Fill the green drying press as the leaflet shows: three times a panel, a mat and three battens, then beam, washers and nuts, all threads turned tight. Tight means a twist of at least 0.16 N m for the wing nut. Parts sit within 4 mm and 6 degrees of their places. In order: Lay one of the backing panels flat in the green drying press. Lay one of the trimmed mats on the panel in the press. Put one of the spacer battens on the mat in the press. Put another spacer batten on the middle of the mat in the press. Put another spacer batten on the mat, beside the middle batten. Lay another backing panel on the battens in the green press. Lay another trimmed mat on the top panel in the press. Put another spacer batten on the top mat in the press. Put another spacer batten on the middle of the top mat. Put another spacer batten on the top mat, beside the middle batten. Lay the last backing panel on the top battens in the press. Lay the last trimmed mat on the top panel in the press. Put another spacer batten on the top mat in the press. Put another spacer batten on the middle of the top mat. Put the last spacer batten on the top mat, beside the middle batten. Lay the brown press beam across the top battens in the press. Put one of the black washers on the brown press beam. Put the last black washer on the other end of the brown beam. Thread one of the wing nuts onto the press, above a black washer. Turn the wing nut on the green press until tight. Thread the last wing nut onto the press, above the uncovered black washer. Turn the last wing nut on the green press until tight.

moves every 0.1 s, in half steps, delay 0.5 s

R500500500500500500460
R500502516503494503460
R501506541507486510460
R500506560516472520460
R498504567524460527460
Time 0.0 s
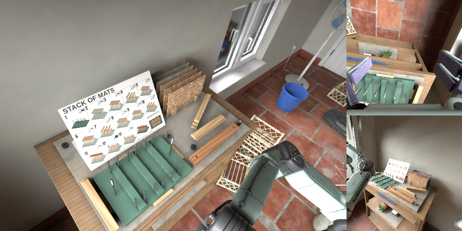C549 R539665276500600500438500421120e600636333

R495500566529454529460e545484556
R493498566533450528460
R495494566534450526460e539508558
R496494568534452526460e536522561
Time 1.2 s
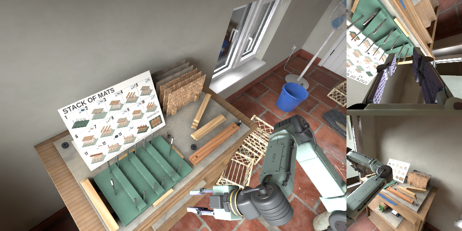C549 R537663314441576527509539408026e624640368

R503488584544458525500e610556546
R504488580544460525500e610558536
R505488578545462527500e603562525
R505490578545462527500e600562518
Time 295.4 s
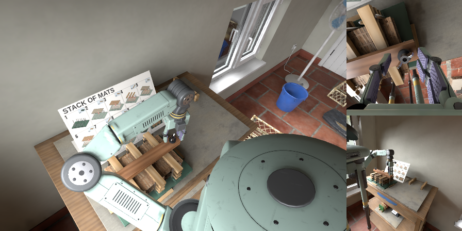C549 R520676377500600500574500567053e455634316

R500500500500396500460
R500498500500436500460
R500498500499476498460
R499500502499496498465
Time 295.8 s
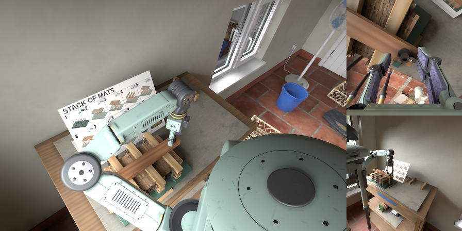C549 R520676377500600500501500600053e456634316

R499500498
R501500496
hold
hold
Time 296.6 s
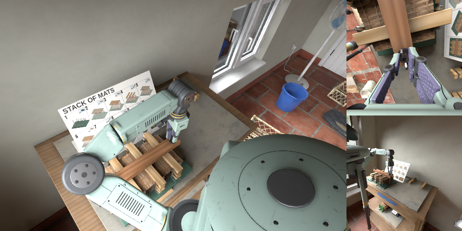C549 R520676377500600500452500588016e458627312

R499500498500594500500
R499500498500616500500e479568545
R499500498500618500500
R498500501500620500500e492544529
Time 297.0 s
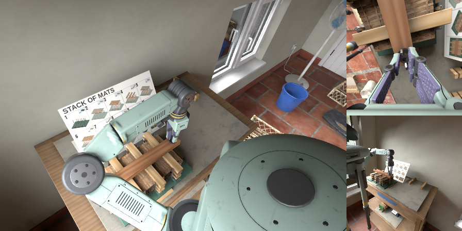C549 R520676377500600500454500589015e458628312

R498500501500618500500e496522514
R498500501502618499500e497512505
R498500501500620500500e498502501
R498500501500620500500e499498498
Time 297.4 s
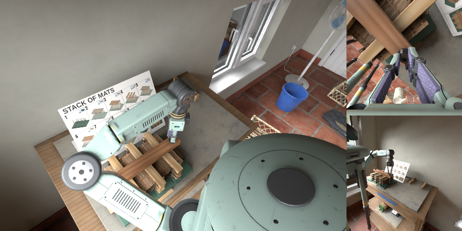C549 R520676377500600500532500595015e454641321

R498500501502620499500e501496496
R498500501500622500500e498504501
R498500501500618500500e499506502
R498500501500618500500e499500498
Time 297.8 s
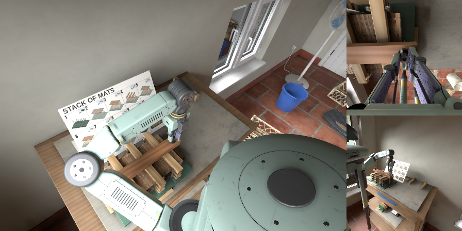C549 R520676377500600500594500535015e453644323

R498500501500620500500e501496498
R500500500500622500500e501496498
R500500500500618500500e501496498
R500500500500618500500e500500500
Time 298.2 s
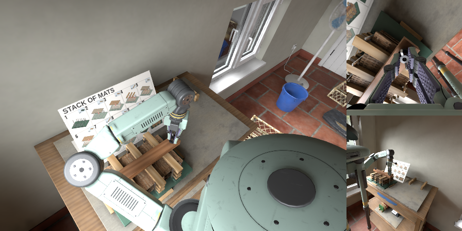C549 R520676377500600500591500458015e453644323

R500500500500620500500e500498500
R500500500500620500500e501502502
R500500500500620500500e501502502
R500500500500622500500e502504506
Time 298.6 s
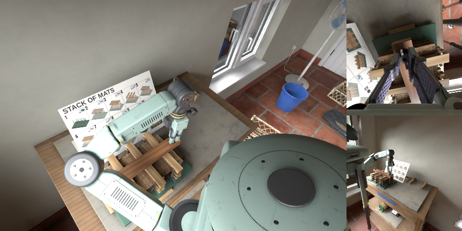C549 R520676377500600500524500403015e453644323

R500500500500620500500e500500500
R500500500500618500500e501494496
R500500500500620500500e500500500
R500500500500622500500e499506504
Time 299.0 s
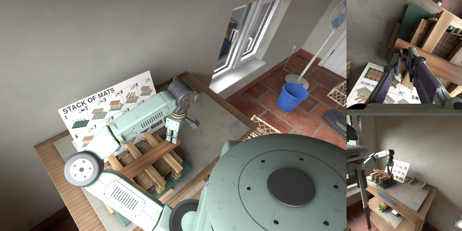C549 R520676377500600500431500428015e453644323

R500500500500610500500
R500500500500568500500
R500500500500526500500
hold
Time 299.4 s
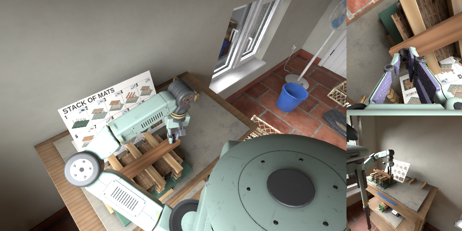C549 R520676377500600500400500498015e453644323

hold
R500500500500500500538
hold
hold
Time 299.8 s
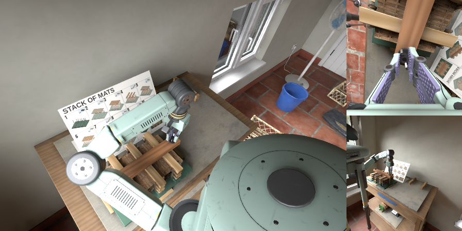C549 R520676377500600500419500558015e453648326

hold
hold
hold
hold
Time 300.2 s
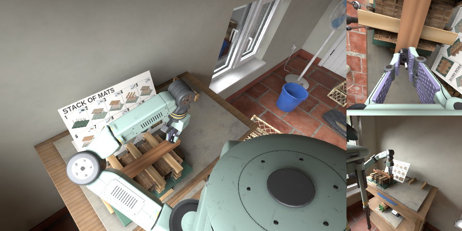C549 R520676377500600500419500559019e453648326

hold
R500500500500492500500
R500500500500450500500
R500500500500404500500e506444463
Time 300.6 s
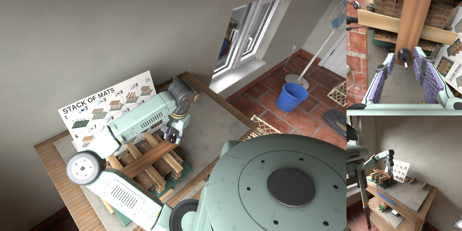C549 R520676377500600500419500559047e453648326

R500498500500384500500
R500500500500382500500
R499500502500380500500e509462473
R499500502502378499500e502490491
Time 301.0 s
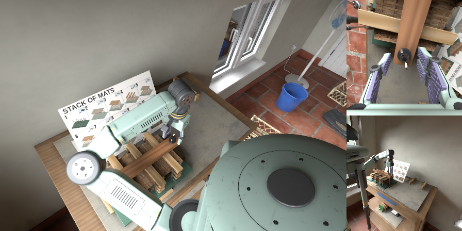C549 R520676377500600500415500553053e453646325

R500500500501380498500e496508501
R500500500499382498500e499500498
R500500500500382500500e501494496
R500500500500382500500e500500500
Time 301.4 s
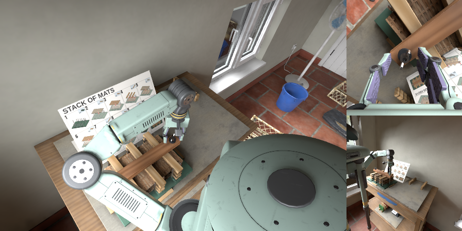C549 R520676377499600500404499471053e456634317

R498500499500382500500e499506502
R498500499500380500500e497508503
R500500500500382500500e500500500
R500500500500380500500e501496498
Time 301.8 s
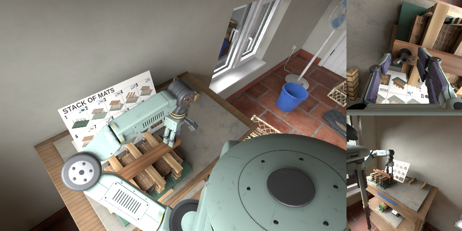C549 R520676377500600500474500403053e456633316

R500500500500382500500e501498498
R499500498500380500500e499498498
R499500498500380500500e499498498
R500500500500380500500e500500500
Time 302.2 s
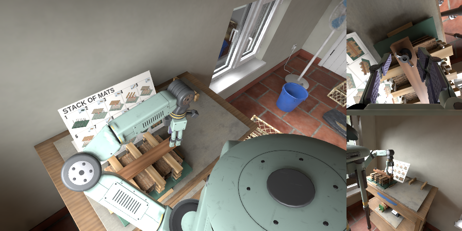C549 R520676377500600500550500413053e455634316

R500500500500380500500e500502500
R500500500500380500500e500500500
R502500499500382500500e498502501
R502500499500380500500e498502501
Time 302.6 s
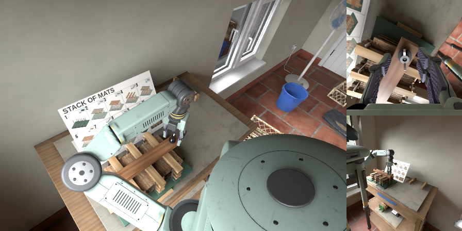C549 R520676377500600500599500484053e455634316

R502500499500382500500e500500500
R500500500500380500480e505482488
R500500500500378500500e507482488
R500498500500386500460e510474483
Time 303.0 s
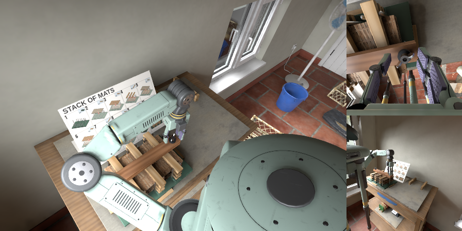C549 R520676377500600500566500575053e456634316

R500500500500428500460
R500500500500476500461
hold
hold
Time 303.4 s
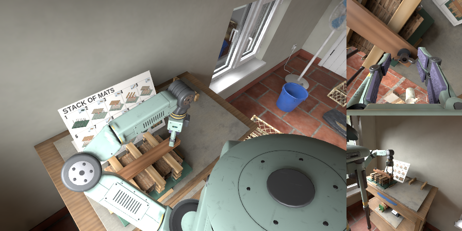C549 R520676377500600500494500600050e456631315

hold
hold
hold
R500498500500508500500
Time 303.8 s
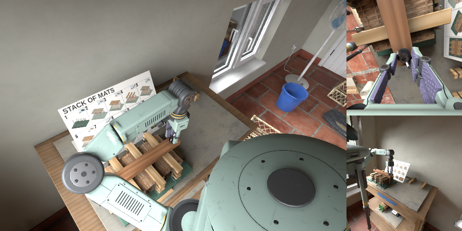C549 R520676377500600500453500588019e458628313

R500500500500546500500
R499500498500586500500e482550532
R499500498500604500500
R499500498500608500500e485562542
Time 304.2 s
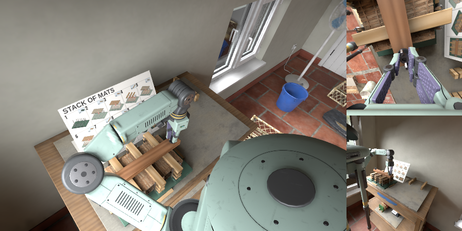C549 R520676377500600500453500588016e458628313

R498500501500608500500
R498500501500608500500e495528518
R498500501500608500500e499500498
R498500501500608500500e500492492
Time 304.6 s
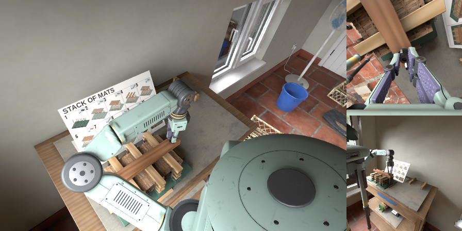C549 R520676377500600500504500600015e455637318

R498500501500610500500e501496498
R498500501500608500500e499498498
R498500501500610500500e501494496
R498500501500608500500e501502502
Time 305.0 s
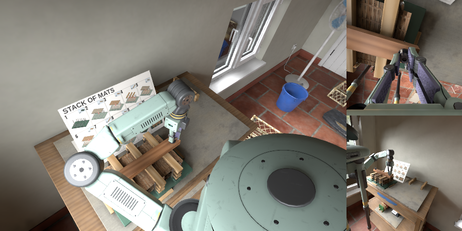C549 R520676377500600500575500566015e453644323

R498500501500610500500e499506504
R498500501500610500500e500500500
R500500500500608500500e501494496
R500500500500602500500e500500500
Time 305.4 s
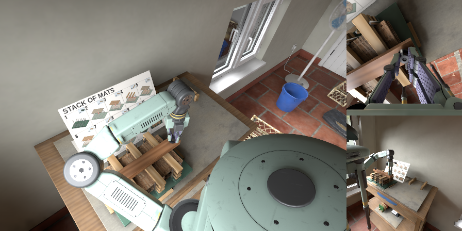C549 R520676377500600500600500491015e453643322

R500500500500564500500
R498500501500526500500
hold
R498500501
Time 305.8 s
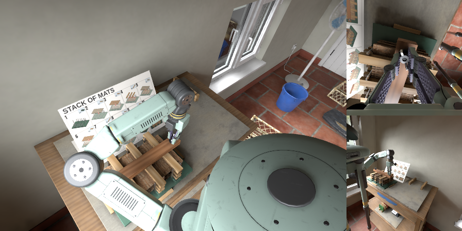C549 R520676377500600500570500428015e453643322

R498500501499504498510
R498500501499504498509
hold
hold
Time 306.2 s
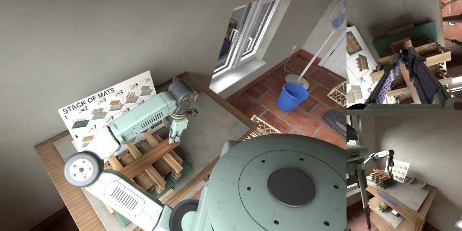C549 R520676377500600500539500408015e453644323

R502500499500500500516
R500500500500496500500
R500496500500494500500
R500478500
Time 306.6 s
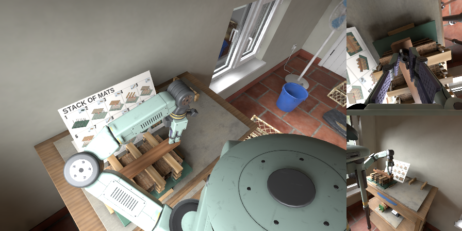C549 R519676377500600500538500407025e453644323

R501460498
R502454491
R502458479501498502520
R505464451
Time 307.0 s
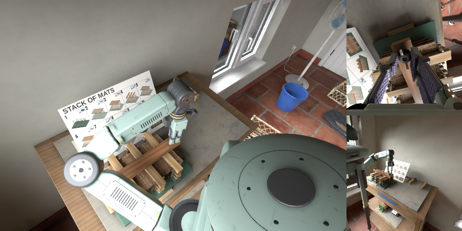C549 R520676377500600500540500408035e453644323

R509470427
R510474423
R509478429498500499500
R508482446
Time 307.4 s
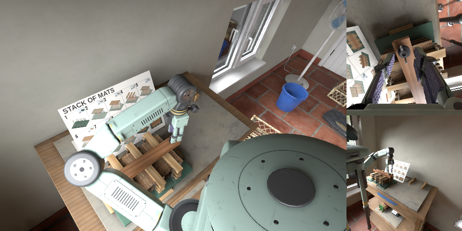C549 R520668376500600500540500409042e455639321

R505488465
R501494483
hold
hold
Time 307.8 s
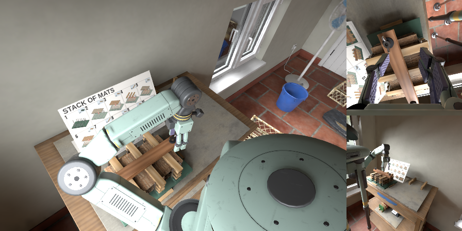C549 R522662361500600501541501409061e453636313

hold
hold
hold
hold
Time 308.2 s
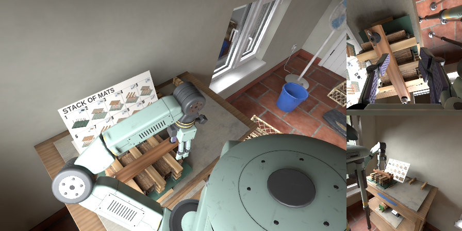C549 R522660355500600500541500409061e453635310

hold
hold
hold
hold
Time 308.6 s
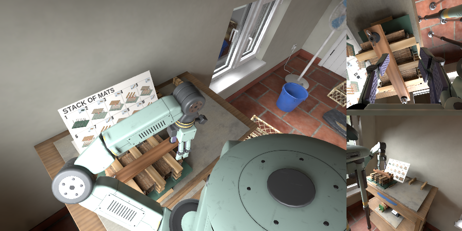C549 R522660355500600500541500409061e453635311

hold
hold
hold
hold
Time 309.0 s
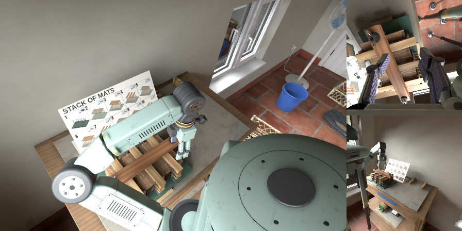C549 R522660355500600500541500409061e453635311

done
